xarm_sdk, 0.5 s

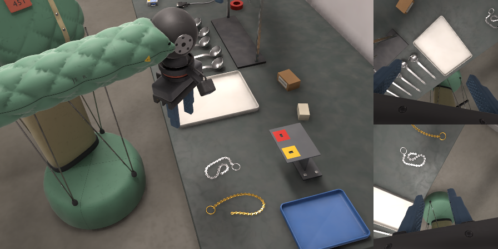R 783 -37 250, -1 0 -100, 9 -100 0, 40. L 678 299 377, 0 0 -100, 0 -100 0, 110. Camera 1171 -408 790, -49 48 -73, 75 65 -7
right.set_servo_cartesian([782.6, -37.3, 249.7, 179.8, 0.6, 5.2])
right.set_gripper_position(310)
left.set_servo_cartesian([677.6, 298.9, 377.1, 180.0, 0.1, 0.1])
left.set_gripper_position(850)

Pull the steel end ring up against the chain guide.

right.set_servo_cartesian([842.0, 41.4, 139.2, 179.8, 0.1, 8.8])
left.set_servo_cartesian([677.3, 298.6, 377.4, 180.0, 0.0, 0.1])
